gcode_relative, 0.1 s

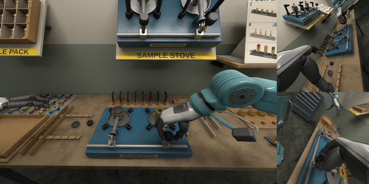R 401 -104 139, -2 0 -100, 26 97 0, 27, tips 16 23 125, 22 64 126, 4 64 126. L 410 384 186, 18 -19 -96, -65 72 -26, 96, tips 16 36 106, 21 -130 107, 4 -130 108. Base. Head 0 33. Camera 212 0 438, 84 0 -54, 0 -100 0

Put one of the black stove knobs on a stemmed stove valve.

T1 G91 G1 X-0.1 Y-0.1 Z3.7 A0.0 B0.0 C0.0 S29.4
T1 M100 (thumb) 0.0 -1.3 0.1
T1 M100 (index) 0.0 0.9 0.1
T1 M100 (middle) 0.0 1.2 0.1
